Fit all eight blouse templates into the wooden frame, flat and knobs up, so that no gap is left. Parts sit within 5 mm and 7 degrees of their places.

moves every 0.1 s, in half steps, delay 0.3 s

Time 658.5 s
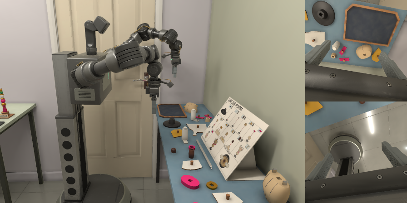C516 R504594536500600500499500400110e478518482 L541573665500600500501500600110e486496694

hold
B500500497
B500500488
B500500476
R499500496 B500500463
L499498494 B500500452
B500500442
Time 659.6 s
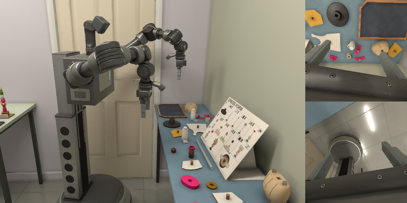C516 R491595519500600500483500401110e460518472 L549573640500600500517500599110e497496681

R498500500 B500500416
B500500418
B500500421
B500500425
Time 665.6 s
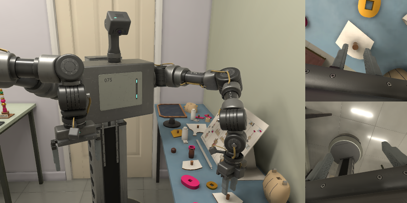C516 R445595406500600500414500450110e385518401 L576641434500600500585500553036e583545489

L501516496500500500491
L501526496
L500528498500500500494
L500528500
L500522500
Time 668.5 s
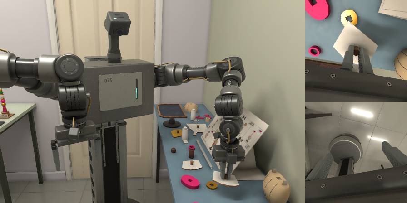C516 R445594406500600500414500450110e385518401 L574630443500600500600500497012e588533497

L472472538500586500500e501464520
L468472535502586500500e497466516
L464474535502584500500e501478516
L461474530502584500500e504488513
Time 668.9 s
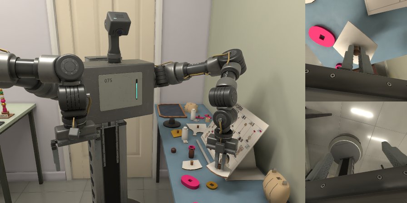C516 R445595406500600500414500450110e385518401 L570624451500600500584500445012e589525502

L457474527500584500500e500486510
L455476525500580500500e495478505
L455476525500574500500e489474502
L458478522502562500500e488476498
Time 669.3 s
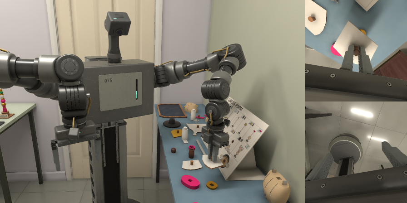C516 R445595406500600500414500450110e385518401 L563619457500600500542500409012e589521505

L465482517502548500500e488480496
L474488510502532500500e492486497
L483492507500520502500e496492499
L493496503500510502500
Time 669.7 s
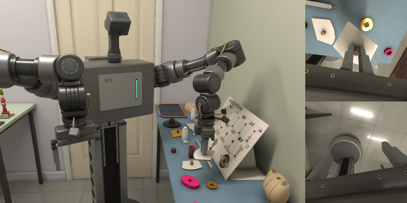C516 R445595406500600500414500450110e385518401 L555615462501600500494500400012e588516506

L498498502
hold
hold
B500500502
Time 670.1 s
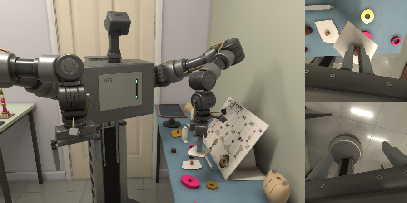C516 R445595406500600500414500450110e385518401 L551613464500600500478500402012e587514505

B500500507
B500500514
B500500523
L502500502 B500500531
R504500501 B500500539
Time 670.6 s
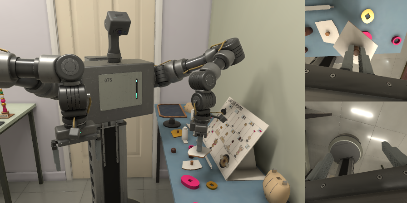C516 R446595406500600500414500449110e386518401 L552613464500600500478500402012e587515506

L502500502 B500500545
L502500502 B500500551
B500500558
B500500564
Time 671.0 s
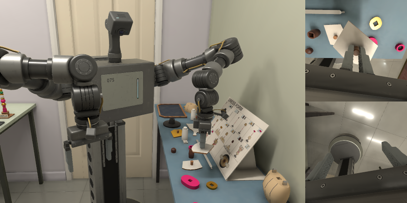C516 R454595406500600500417500444110e397518396 L556613471500600500485500401012e589515517

R502498502 B500500569
L500500502 B500500575
B500500578
B500500582
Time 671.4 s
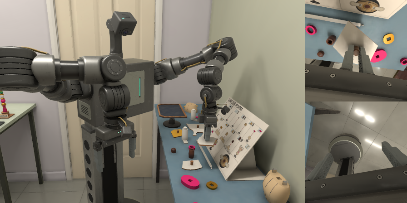C516 R477595409500600500428500430110e420518389 L566613491500600500502500400012e590515540

B500500584
B500500588
B500500589
B500500588
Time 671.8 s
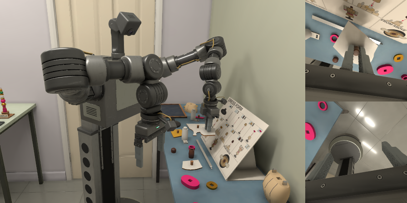C516 R501595417500600500443500418110e453518387 L572613514500600500521500402012e586515571

L500498502 B500500589
B500500590
B500500587
B500500585
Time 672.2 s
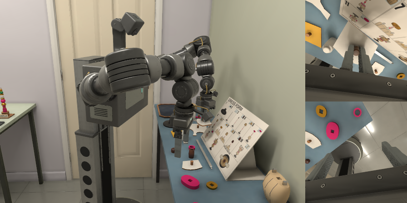C516 R529595433500600500465500406110e490518392 L574613545500600500544500410012e573515604

B499500583
B499500579
B500500574
B501500569
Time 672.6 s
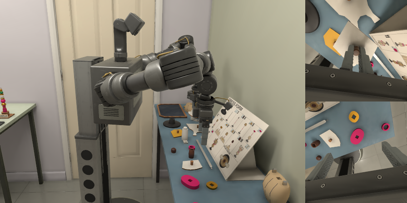C516 R554595459500600500492500400110e524518407 L566613580500600500568500426012e552515632

L500500498 B500500564
B500500559
B500500552
R498500498 B500500545
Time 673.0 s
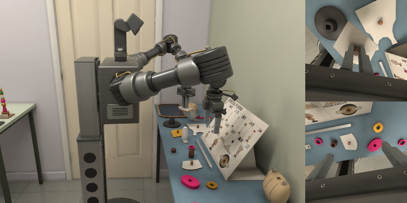C516 R566594481500600500512500401110e550518426 L556613602500600500580500441012e529515652

L500500498 B500500538
B500500531
B500500524
R498500498 B500500515
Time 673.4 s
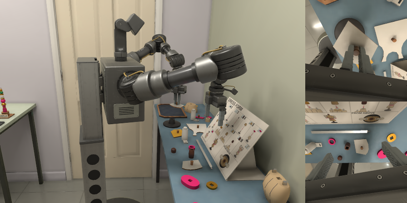C516 R574594502500600500529500404110e566518443 L542613619500600500590500456012e510515663

R499498496 L502498498
hold
hold
hold
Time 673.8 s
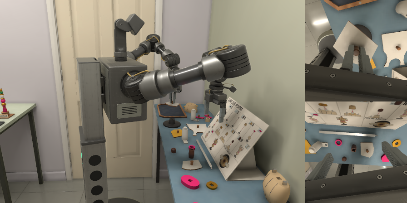C516 R577595511500600500536500407110e572518451 L536613626500600500593500462012e501515667

hold
hold
L503502507500508500500
L506506515500518500500
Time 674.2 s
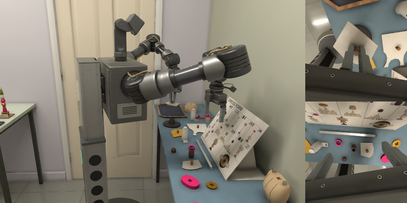C516 R577594511500600500536500407110e572518451 L537613625500600500593500462012e501515667

L511514530500536500500
L515520543500552500500
L518524554500570500500
L521526558500582500500
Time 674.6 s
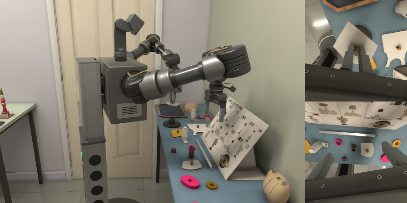C516 R577594511500600500536500407110e572518451 L537613626500600500591500458012e501515667

L521526558500588500500e490530523
L522524554500590498500e493530519
L520524554500592498500e493536521
L520524554500592498500e493530517
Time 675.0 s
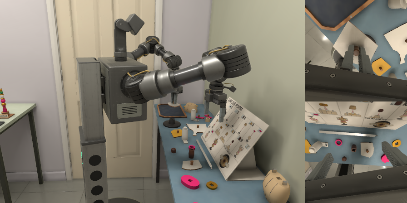C516 R577594511500600500536500407110e572518451 L540618636499600500566500425012e499518670

L520526552500592500500e495538517
L520526552502590500500e498532514
L520528552502592500500e498530512
L520528552500592498500e498528510
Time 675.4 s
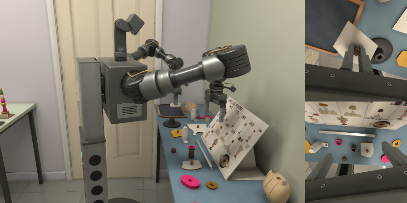C516 R577594511500600500536500407110e572518451 L544622645500600500521500402012e498524674

L520530554500592500500e501526506
L522530554500588500500e501532508
L520534554500582500500e506530503
L517538547500572500500e505538505
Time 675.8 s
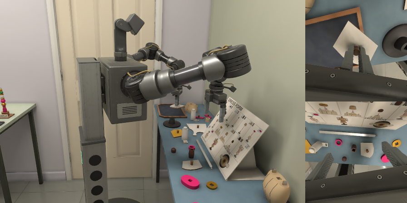C516 R577595511500600500536500407110e572518451 L548628656499600500456500410012e498531676

L511546532500552498500e506538503
L505550517500530498500e506540503
L501546506500514500500e506534501
L502532500
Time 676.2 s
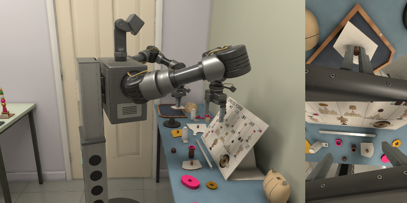C516 R577595511500600500536500407110e572518451 L552634666500600500416500445012e499536677

L500518500
hold
hold
hold
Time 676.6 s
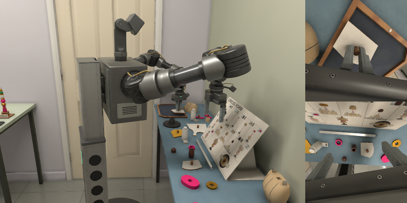C516 R577594511500600500536500407110e572518451 L553642668500600500409500458012e500543677

hold
L498500498
L498502498
L498506498
L498508500
